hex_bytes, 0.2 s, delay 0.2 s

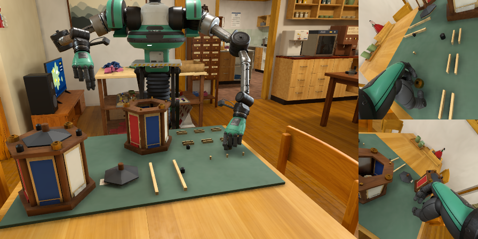R -359 192 935, 0 100 0, 36 0 -93, 16, tips 15 31 124, 24 62 125, 6 62 125, -10 40 66, -21 39 60. L 216 457 903, 1 100 -1, 54 0 84, 24, tips 17 -20 107, 17 -74 108, 6 -43 74, -10 -40 66, -21 -39 60. Base. Camera 468, 0 34 94, 100 0 0

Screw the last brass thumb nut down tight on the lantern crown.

800800800800800800D548008008008008008008008008008008008008008008008007FA813800800800C07800800800800800800800800800800800800800800800800800800
